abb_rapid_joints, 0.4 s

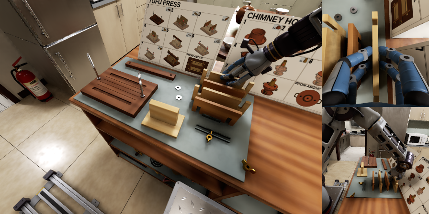R joints -6 25 108 43 53 -23, 830 188 80, 0 54 -84, 100 1 0, 7, tips 18 -11 147, 18 12 146, -18 12 146, -18 -11 146. Torso joints 268. Base. Camera 315 226 434, 55 29 -78, 47 -88 0
MoveAbsJ [-5.8,24.7,108.1,42.9,52.6,-23.0], vmax, fine, tool0;
g_MoveTo 6.9;
Set_thumb [18.4,-10.9,146.5];
Set_index [18.4,12.0,146.3];
Set_middle [-18.4,12.1,146.3];
Set_ring [-18.4,-10.8,146.4];
Set_torso [268.0];
Set_base [0.0,0.0,0.0];

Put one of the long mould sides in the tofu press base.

MoveAbsJ [-7.5,19.2,104.5,39.1,58.5,-14.6], vmax, fine, tool0;
g_MoveTo 0.0;
Set_thumb [18.4,8.3,135.9];
Set_index [18.4,-16.3,131.0];
Set_middle [-18.4,-16.3,130.9];
Set_ring [-18.4,16.6,131.1];
